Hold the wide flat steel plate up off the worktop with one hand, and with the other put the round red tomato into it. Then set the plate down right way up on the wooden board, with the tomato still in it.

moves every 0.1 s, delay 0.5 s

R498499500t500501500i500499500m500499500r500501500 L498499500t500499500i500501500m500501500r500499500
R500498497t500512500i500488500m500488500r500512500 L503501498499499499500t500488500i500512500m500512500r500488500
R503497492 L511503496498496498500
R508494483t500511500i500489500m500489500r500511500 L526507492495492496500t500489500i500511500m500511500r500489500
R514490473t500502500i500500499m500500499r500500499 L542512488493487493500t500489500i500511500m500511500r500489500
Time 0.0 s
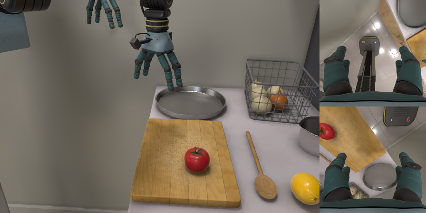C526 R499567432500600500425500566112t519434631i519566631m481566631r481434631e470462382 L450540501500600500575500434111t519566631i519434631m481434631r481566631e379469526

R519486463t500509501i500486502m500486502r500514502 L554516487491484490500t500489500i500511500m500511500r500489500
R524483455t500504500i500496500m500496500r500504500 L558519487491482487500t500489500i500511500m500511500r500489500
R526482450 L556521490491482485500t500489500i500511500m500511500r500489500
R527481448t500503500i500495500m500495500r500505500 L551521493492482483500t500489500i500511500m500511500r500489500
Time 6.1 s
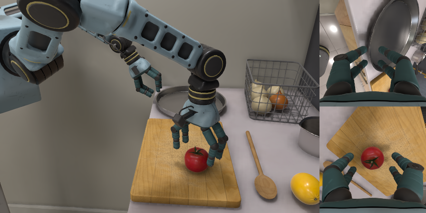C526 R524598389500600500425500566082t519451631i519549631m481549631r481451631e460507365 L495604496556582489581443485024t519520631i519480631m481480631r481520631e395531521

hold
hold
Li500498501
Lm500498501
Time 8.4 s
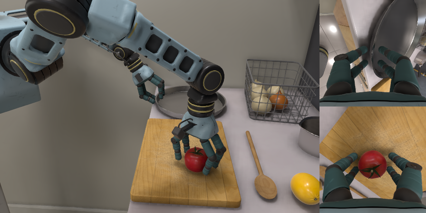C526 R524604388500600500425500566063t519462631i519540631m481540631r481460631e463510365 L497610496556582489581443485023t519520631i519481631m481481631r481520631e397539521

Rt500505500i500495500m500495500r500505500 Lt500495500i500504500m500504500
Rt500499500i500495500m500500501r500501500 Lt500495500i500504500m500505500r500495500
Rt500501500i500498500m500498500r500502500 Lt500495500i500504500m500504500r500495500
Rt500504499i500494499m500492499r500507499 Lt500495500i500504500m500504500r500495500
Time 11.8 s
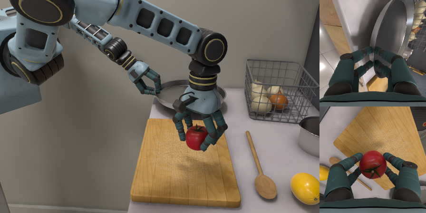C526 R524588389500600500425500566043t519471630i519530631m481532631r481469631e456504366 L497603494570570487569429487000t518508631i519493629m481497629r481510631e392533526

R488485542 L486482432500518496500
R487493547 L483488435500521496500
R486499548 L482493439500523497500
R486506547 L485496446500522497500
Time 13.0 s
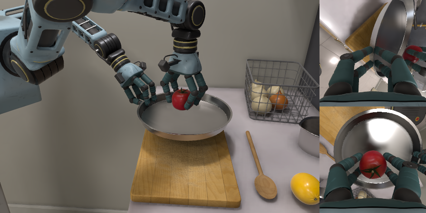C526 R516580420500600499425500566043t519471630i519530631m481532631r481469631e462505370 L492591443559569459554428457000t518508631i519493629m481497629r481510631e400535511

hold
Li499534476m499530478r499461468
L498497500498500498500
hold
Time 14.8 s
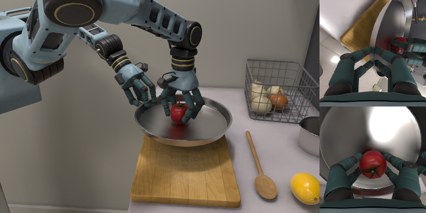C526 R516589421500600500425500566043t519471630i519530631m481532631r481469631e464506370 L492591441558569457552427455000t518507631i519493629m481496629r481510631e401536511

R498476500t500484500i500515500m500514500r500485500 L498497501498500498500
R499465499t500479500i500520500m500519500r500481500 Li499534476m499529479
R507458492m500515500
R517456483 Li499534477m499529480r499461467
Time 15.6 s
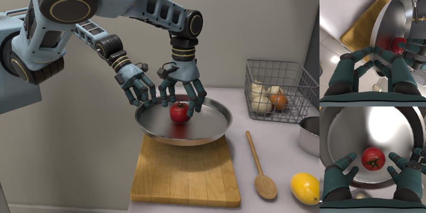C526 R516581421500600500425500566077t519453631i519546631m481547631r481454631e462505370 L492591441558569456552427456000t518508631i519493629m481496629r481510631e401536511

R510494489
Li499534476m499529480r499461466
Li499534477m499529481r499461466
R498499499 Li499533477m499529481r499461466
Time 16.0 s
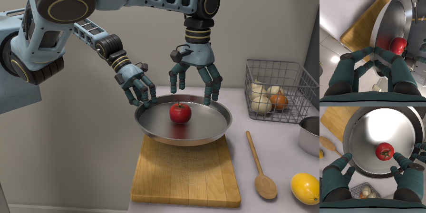C526 R524569413499600501425499566089t519447631i519552631m481552631r481447631e461505369 L492591441558569456553427456000t518508631i519493630m481496629r481510631e401536511

Li499533477m499529481r499461466
Li499534477m499529481r499461466
L499499500i499534477m499529481r499461466
L499503500i499533477m499529481r499461466
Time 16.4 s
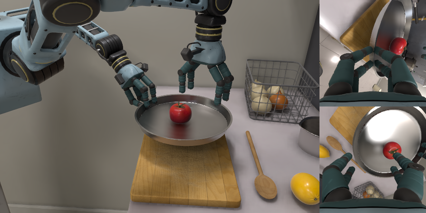C526 R529568409500600500425500566089t519447631i519553631m481552631r481447631e463506370 L492591441558569456552427456000t518508631i519493630m481496629r481510631e401536512

L499507500i499533477m499529481r499461466
L499512500i499533477m499529481r499461466
L499515500i499533477m499529481r499461466
L499516500i499533477m499529481r499461465
L499517500t502471479i499533477m499529481r499460465e504517498
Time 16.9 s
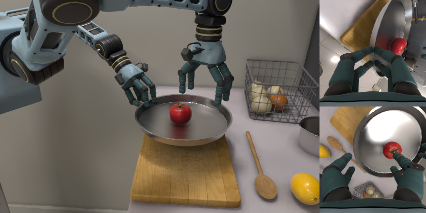C526 R529568409500600500425500566089t519447631i519553631m481552631r481447631e463506370 L492592441558569456552427456000t518507631i519493630m481496629r481510631e401536511

L499517500i499533477m499528481r499460465e503520500
Re502500501 L499516500i499533477m498528481r499460465e502523499
Re502499501 L498514500i499533477m498528481r499460465e502521499
Re501500501 L498511500i499533477m498528481r499460465e501518499
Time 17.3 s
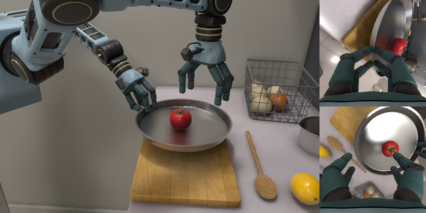C526 R529568409500600500425500566089t519447631i519553631m481552631r481447631e463506370 L492597441558569456552427456000t518507631i519493630m481496629r481510631e401539511

L498507501i499533477m498528481r499460465e502514500
L498504501i499533477m498528482r499460465e502510500
L498502501i499533477m498528482r499460465e501508499
Li499533477m498528481r499460464e500505498
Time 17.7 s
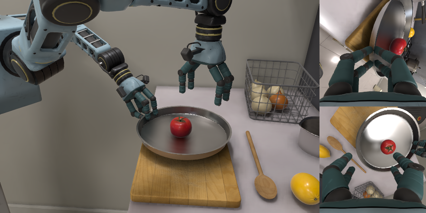C526 R529568409500600500425500566089t519447631i519553631m481552631r481447631e463506370 L492603441558569456553427456000t519507631i519493630m481496629r481510631e402543511

L498500500i499533477m498528482r499460464
Li499533477m498528482r499460464
Lt501471479i499533477m498528482r499460464
Li499533477m498527482r499460464
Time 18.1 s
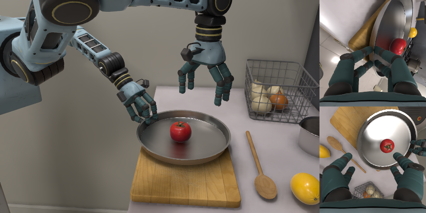C526 R529568409500600500425500566089t519447631i519553631m481552631r481447631e463506370 L492606441558569456552427456000t519507631i519493630m481496629r481510631e402548511

Li499533477m498527482r499460464
L500501500500500501500t501475483i499529482m499524486r499464472
L500500500t500489494i499513494m499511495r499483491
L500500500500500500500t500501500i500499500m500499500r500501500
L498498500t500503500i500497500m500497500r500503500
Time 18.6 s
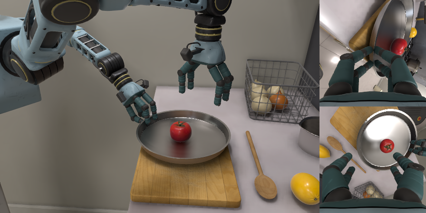C526 R529568409500600500425500566089t519447631i519553631m481552631r481447631e463505370 L492606441558568456552427456000t519507631i519493630m481496629r481510631e402548511

L498496501t500504500i500495500m500495500r500504500
L496492502t501514500i500484501m500483501r500513500
L493486503t501515499i500482501m500480501r500514499
L490476506t500510500i500489501m500486501r500508500
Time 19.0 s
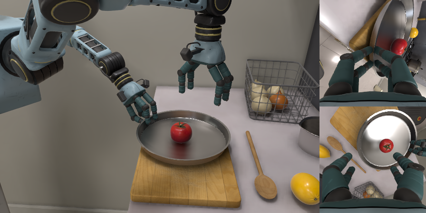C526 R529568409500600500425500566089t519447631i519553631m481552631r481447631e463505370 L492606441557570457554428455000t518509631i519493629m481496629r481511631e402548510

L487464508t500503500r500502500
L486455509
L487452508t500499500
L490458506
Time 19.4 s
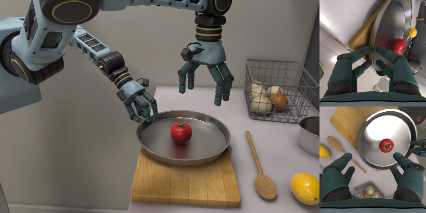C526 R529568409500600500425500566089t519447631i519553631m481552631r481447631e463505370 L492604441558569456553428456023t519520631i519481630m481483630r481521631e401547512

L493468503
L496481501
L498490501
hold
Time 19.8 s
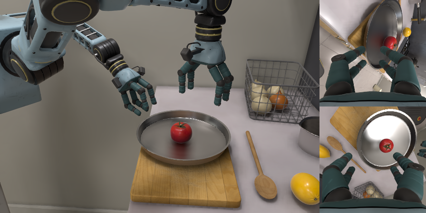C526 R529568409500600500425500566089t519447631i519553631m481552631r481447631e463505370 L488593444558569457553427456031t519524631i519476631m481477631r481524631e399541516

hold
hold
L498499499
hold
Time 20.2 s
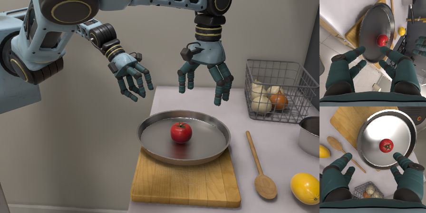C526 R529568409500600500425500566089t519447631i519553631m481552631r481447631e463505370 L487583445558569456553428456030t519523631i519477631m481477631r481523631e397536519

hold
hold
hold
hold
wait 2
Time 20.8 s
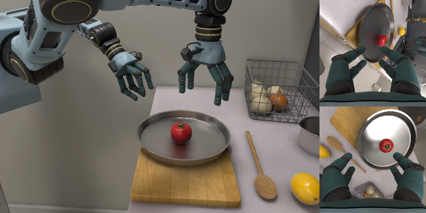C526 R529568409500600500425500566089t519447631i519553631m481552631r481447631e463505370 L487583445558569456553428456030t519523631i519477631m481477631r481523631e397536519

hold
hold
hold
hold
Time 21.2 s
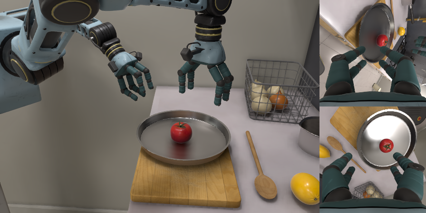C526 R529568409500600500425500566089t519447631i519553631m481552631r481447631e463505370 L487583445558569456553428456030t519523631i519477631m481477631r481523631e397536519

hold
hold
hold
hold
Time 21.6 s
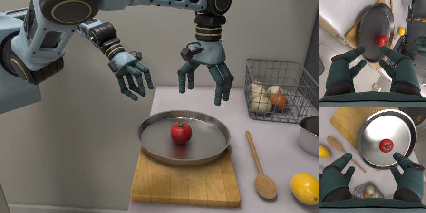C526 R529568409500600500425500566089t519447631i519553631m481552631r481447631e463505370 L487583445558569456553428456030t519523631i519477631m481477631r481523631e397536519

done
